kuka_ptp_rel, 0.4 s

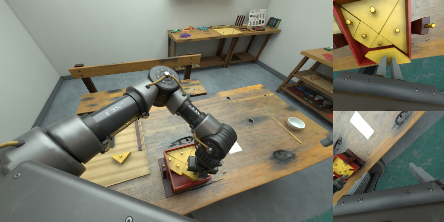R joints -25 132 20 114 -63 29 138, 433 -462 1209, 0 0 -100, 0 -100 0, 110. L joints 88 -17 -112 104 -70 -7 39, 325 -69 947, 0 0 -100, 15 -99 0, 13. Torso joints 856. Base. Head 16 48. Camera 126 21 1551, 64 18 -74, 27 -96 0

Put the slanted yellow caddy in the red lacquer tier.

L: PTP_REL {A1 -2.78, A2 -0.31, A3 -2.43, A4 -2.53, A5 1.37, A6 -2.04, A7 -2.07}
L: GRIP(0.4)
